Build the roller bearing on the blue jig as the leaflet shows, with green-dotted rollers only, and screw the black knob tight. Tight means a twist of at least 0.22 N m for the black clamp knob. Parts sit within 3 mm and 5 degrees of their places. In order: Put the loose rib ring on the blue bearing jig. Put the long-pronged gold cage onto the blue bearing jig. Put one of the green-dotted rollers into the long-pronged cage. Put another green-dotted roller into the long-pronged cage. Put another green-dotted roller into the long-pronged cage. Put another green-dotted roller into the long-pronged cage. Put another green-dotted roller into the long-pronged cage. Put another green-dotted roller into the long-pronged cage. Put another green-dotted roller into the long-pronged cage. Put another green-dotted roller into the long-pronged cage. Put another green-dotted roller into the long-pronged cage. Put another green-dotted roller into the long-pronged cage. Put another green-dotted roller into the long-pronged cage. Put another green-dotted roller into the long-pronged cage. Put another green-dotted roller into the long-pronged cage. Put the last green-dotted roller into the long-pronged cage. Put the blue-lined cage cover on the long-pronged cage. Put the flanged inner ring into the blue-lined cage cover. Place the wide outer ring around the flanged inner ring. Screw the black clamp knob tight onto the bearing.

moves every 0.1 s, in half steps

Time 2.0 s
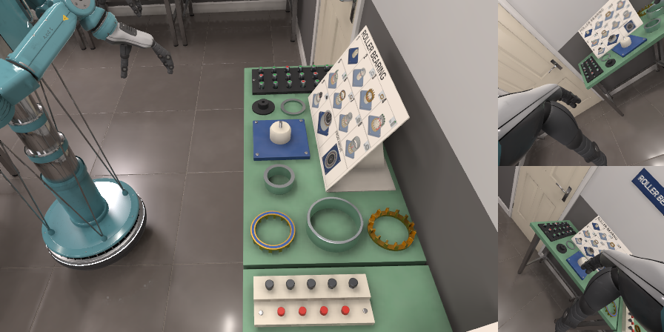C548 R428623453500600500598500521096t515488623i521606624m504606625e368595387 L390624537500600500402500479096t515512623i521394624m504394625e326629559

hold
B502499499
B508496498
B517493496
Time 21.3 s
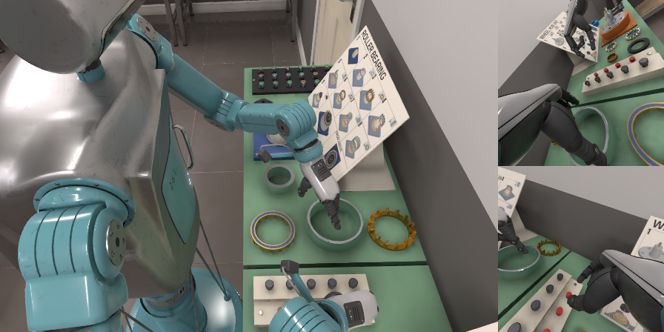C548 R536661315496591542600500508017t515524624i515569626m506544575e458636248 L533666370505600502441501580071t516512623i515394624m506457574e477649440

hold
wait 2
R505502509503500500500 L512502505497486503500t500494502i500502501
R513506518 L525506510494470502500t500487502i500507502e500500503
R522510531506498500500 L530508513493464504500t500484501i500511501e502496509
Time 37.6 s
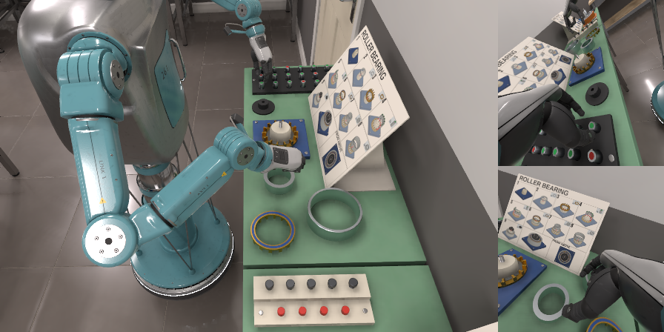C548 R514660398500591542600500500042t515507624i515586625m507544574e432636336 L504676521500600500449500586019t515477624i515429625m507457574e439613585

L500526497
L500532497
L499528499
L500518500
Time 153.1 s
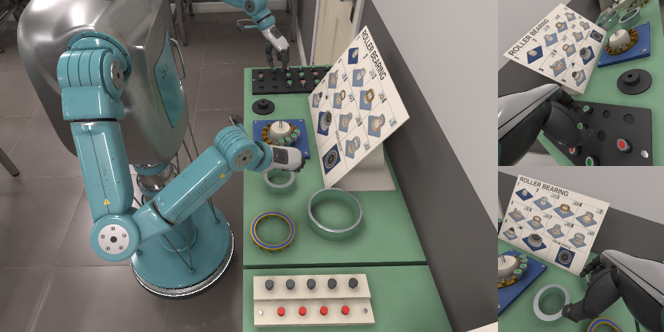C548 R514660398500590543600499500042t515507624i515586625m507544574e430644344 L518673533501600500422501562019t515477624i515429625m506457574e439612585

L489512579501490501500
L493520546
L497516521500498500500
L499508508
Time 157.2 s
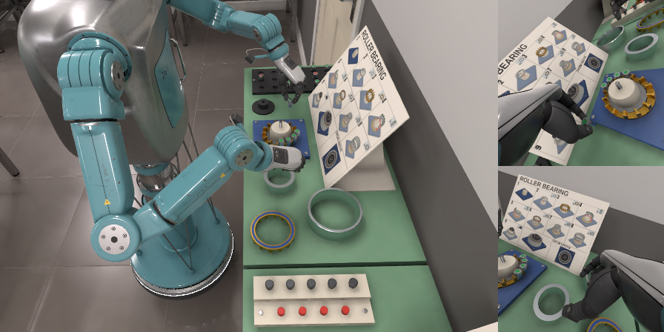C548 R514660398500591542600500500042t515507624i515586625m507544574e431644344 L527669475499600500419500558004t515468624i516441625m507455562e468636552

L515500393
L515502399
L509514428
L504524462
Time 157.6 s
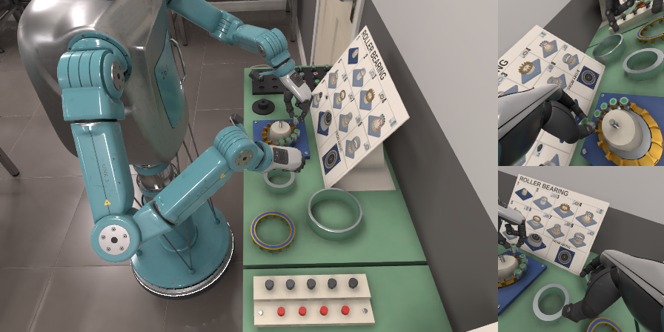C548 R514660398500591542600500500042t515507624i515586625m507544574e431644344 L529671457499600500419499558004t515468624i516441625m507455562e476638535

L501522486
hold
hold
L500500500500498500500
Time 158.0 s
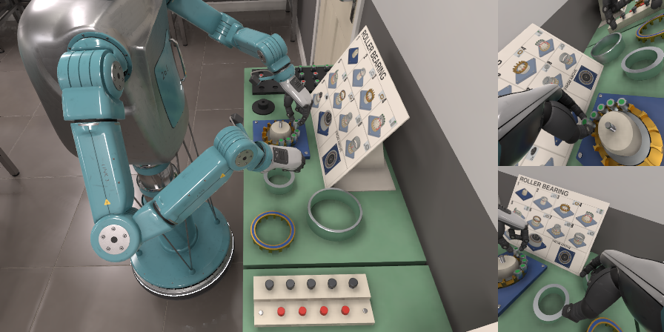C548 R514660398500591542600500500042t515507624i515586625m507544574e431644344 L529673456500600500419500558004t515468624i516441625m507455562e475639533

hold
hold
hold
L501504501
L500508503
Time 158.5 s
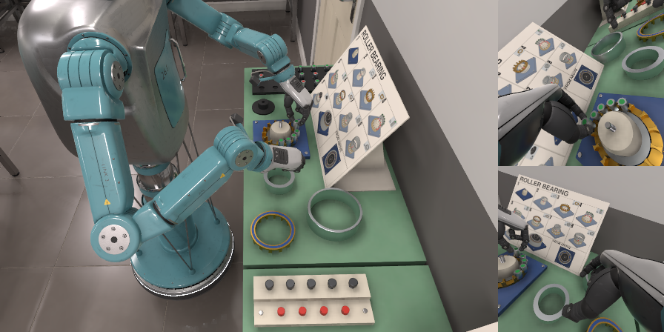C548 R514660398500591542600500500042t515507624i515586625m507544574e430644344 L529674456500600500418500558004t515468624i516441625m507455562e475640533

L500512503
L501514501
L500520500
L500522500
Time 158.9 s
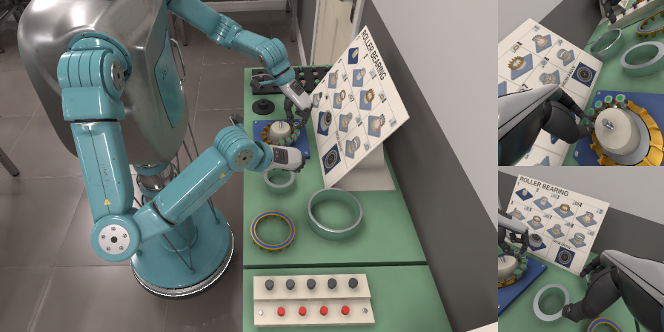C548 R514660398500591542600500500042t515507624i515586625m507544574e430644344 L529677457500600500418500557004t515468624i516441625m507455562e474640533

L500516500
L500506500
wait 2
Lt502487496i502512496
Lt500501500i500501500
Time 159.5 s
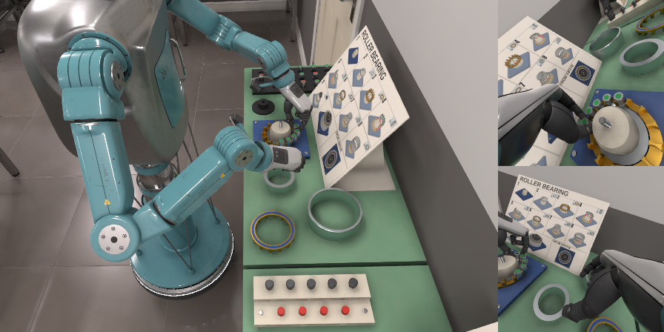C548 R514660398500591542600500500042t515507624i515586625m507544574e431644344 L529678457500600500418500558006t515468624i516440625m507455562e473641533

Li500499500
Lt500501500i500499500
Lt500501500i500498500
Lt500502500i500498500
Lt500505500i499495500m500501504
Lt500503500
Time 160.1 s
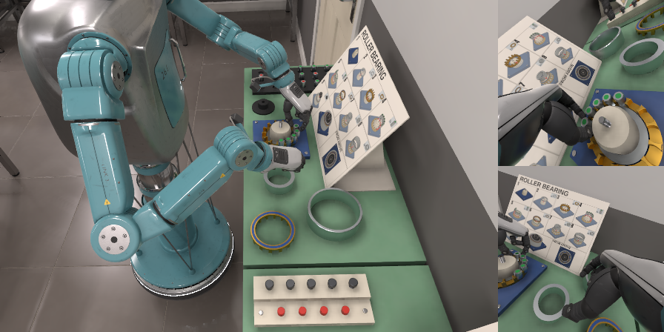C548 R514660398500591542600500500042t515507624i515586625m507544574e431644344 L529679457500600500418500558012t515473624i515435626m507456564e473641533

Li500497500m500501508
Lm500500504
L500490500
L499472501m499500502
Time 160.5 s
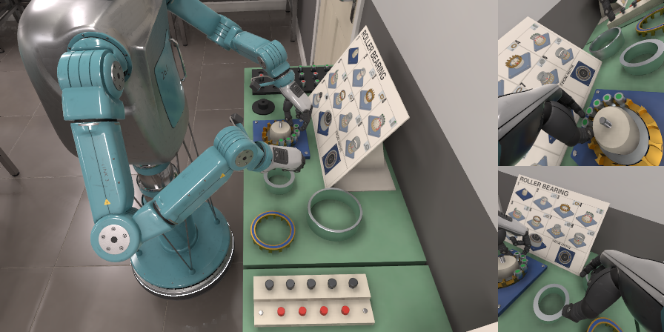C548 R514660398500591542600500500042t515507624i515586625m507544574e431644344 L529677457500600500418500558014t515473624i515433626m507456569e474641533

L500466518t501503500i500496500e509484519
L500478545500498500500m500500502e498484540
L500492572500496500500t500503500m500500502
L500498591500494500500m500500502
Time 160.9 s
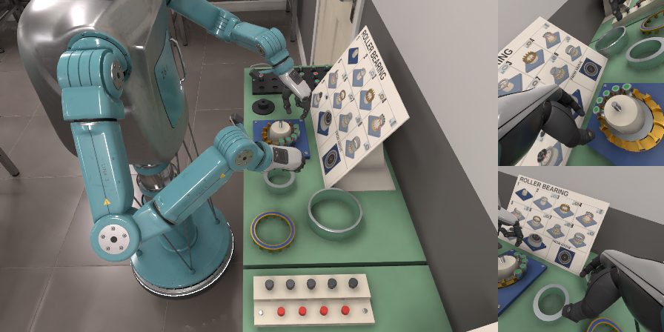C548 R514660398500591543600499500042t515507624i515586625m507544574e430644344 L529673467500600500417500556018t515476624i515430626m506457572e473638541

L501500601500494500500m500500502
L502500605500494500500m500500502
L499500605501492501500
L499500605501492501500
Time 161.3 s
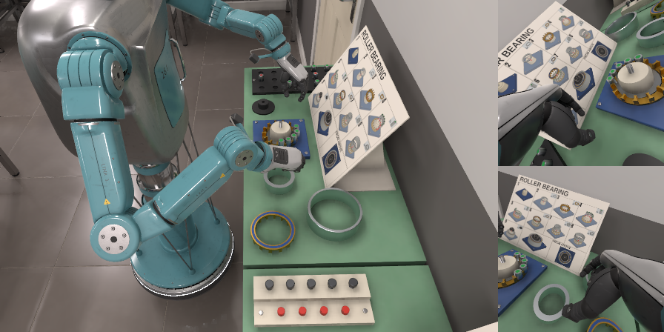C548 R514660398500590543600499500042t515507624i515586625m507544574e430644344 L529673489500600500414500552019t515477624i515429626m506457574e465635556

L499500605500494500500
L501500603500494500500
L501500603500492500500
L501500601500492500500
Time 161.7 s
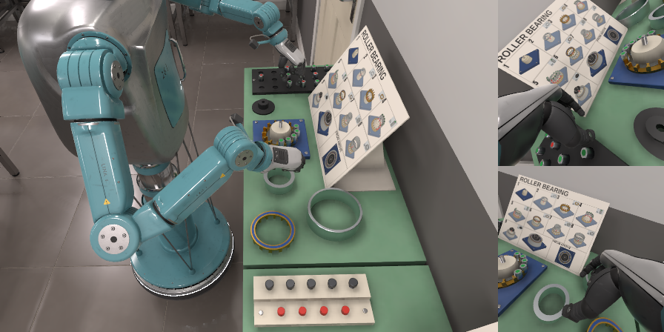C548 R514660398500590543600500500042t515507624i515586625m507544574e430644344 L530673511500600500412500547019t515477624i515429626m506457574e456629570

L499506584
L499518557500498500500
L501520528
L501512510
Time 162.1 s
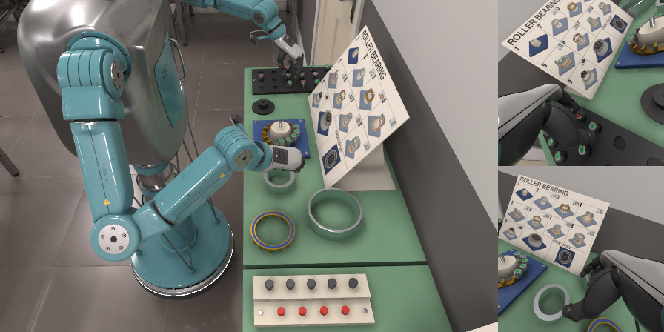C548 R514660398500591543600500500042t515507624i515586625m507544574e430644344 L530676521500600500411500546019t515477624i515429626m506457574e450625575

hold
L500500500
hold
L500500500
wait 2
L501514499501498501500
L501528499
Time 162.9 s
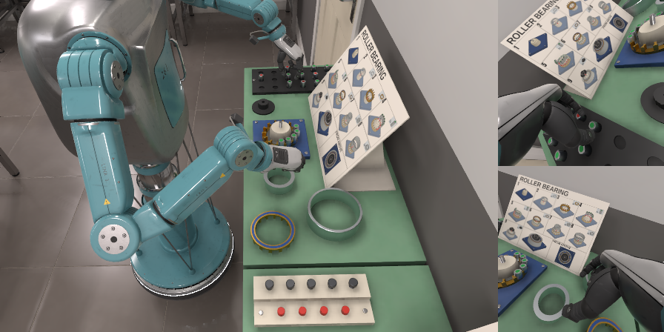C548 R514660398500591542600499500042t515507624i515586625m507544574e430644344 L530677521500600500411500546019t515477624i515429626m506457574e450625575

L501534499e502508496
L500530500
L500518500
hold
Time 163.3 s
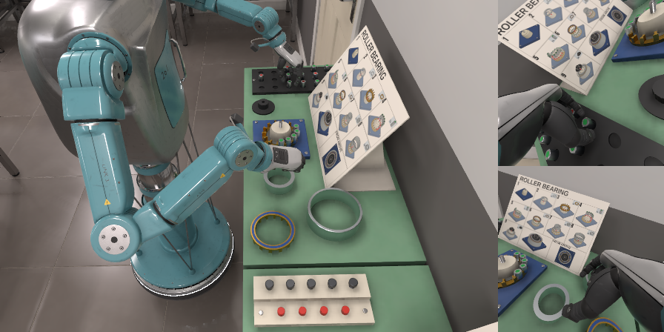C548 R514660398500591542600500500042t515507624i515586625m507544574e431644344 L530683521499600500411499545019t515477624i515429626m506457574e450627574

L500502500
Lt500497500i500504500
Lt500495500i500506500
Li500506500
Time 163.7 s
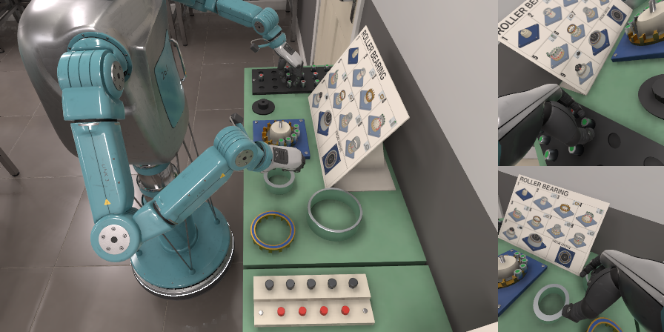C548 R514660398500591542600500500042t515507624i515586625m507544574e431644344 L530683521500600500411499545013t515473624i516433626m506457574e450627574

Lt500496500i500506500
Lt500496500i500506500
Lt500496500i500506500
Lt500496500i501506500
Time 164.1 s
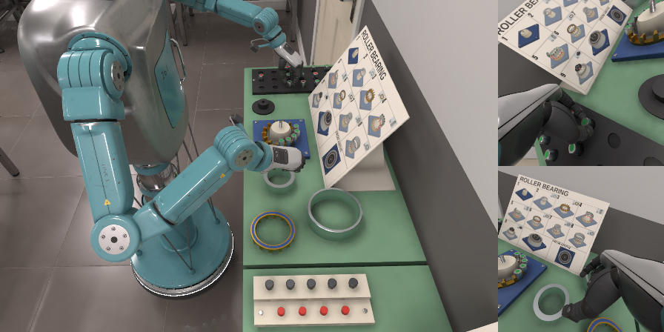C548 R514660398500591542600500500042t515507624i515586625m507544574e431644344 L530683521500600500411499545007t515470624i515439626m506457574e450627574

Lt499500500i501503499
Lt501491497i502512496m500500498
Lt502481493i503520491m500500497
L500496500t503474490i504524489m500500497
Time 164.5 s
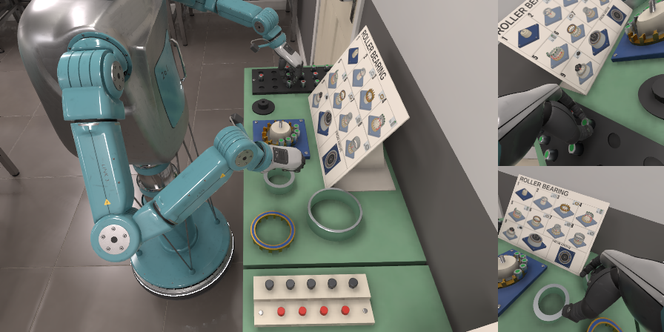C548 R514660398500591542600500500042t515507624i515586625m507544574e431644344 L530683521499600500411499545005t515469624i516442625m506457572e450627574

L500478500m500500497
L502458496t503474490i505524489m500500497
L499440477m500500497
L497434454500498500500m500500497
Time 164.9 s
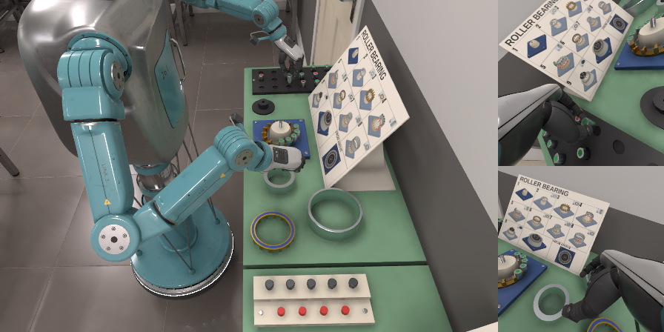C548 R514660398500591542600500500042t515507624i515586625m507544574e431644344 L530674518500600500411500545004t515468624i516442625m506456569e451625575

L497452428500492500500
L497478409500486500500m500500497
L495494400500484500500
L495500398500484500500m500500497
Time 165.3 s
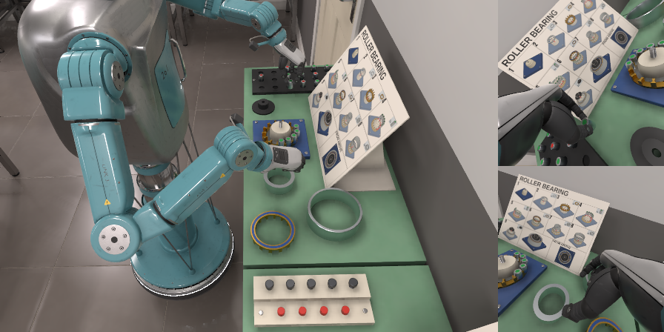C548 R514660398500591542600500500042t515507624i515586625m507544574e431644344 L529669500500600500407500536004t515468624i516442625m507456566e459631566

L495500398500484500500
L495500398501484499500
L495500400501482499500m500499498
L495498400500482500500
